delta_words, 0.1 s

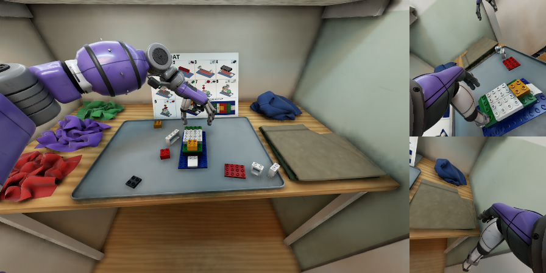R 450 202 160, 0 100 0, 48 0 88, 96, tips 15 -12 123, 21 106 124, 4 106 125, -13 107 122. L -27 272 419, 2 100 -2, -100 2 -3, 72, tips 15 -3 124, 24 -90 126, 6 -90 125, -11 -42 58. Base. Head 21 39. Camera 369, 0 63 77, 100 0 0

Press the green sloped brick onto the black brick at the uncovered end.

R down 1 L right 25 away 1 tipaway 1 tipright 2 open 2t500501500i500499500m500499500r501501505 B500500500
